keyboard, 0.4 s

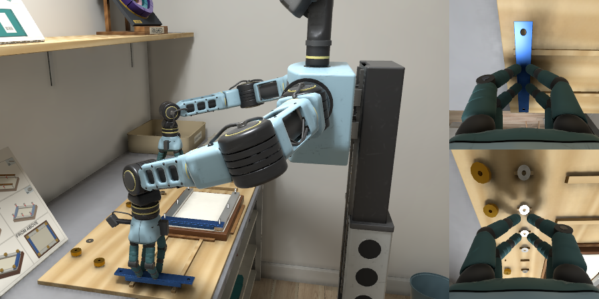R -196 519 1459, 0 100 -5, 98 -1 -22, 8, tips 19 -13 131, 19 12 131, -19 13 131, -19 -12 131. L -169 530 833, 0 100 0, 21 0 98, 6, tips 19 10 132, 19 -12 132, -19 -12 132, -19 10 132. Base. Camera 1403, 0 29 96, 100 0 0

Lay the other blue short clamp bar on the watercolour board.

R> f4 L> d10 r46 w38 x6
